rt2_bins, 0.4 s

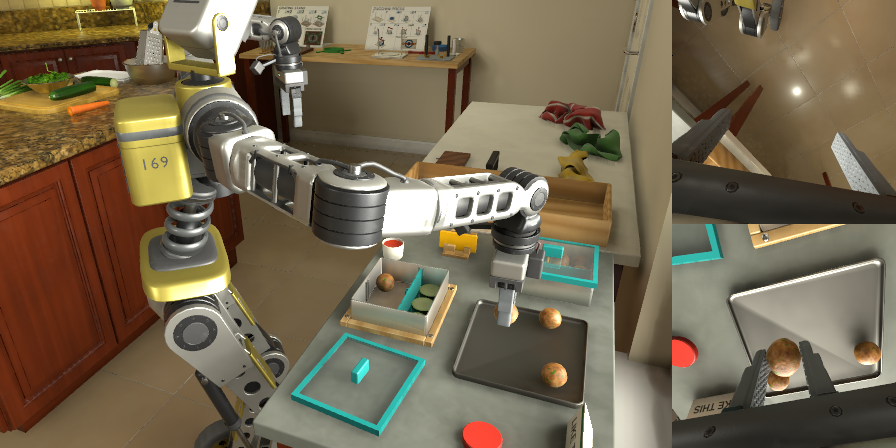R 428 -450 102, 0 0 -100, 67 74 0, 34. L 274 296 250, 0 0 -100, 0 100 0, 110. Base. Camera -46 -1061 637, 27 85 -45, 95 -32 -4

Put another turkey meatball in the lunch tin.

0 109 194 130 128 128 128 178 128 128 128 128 128 128 0 128 128 128
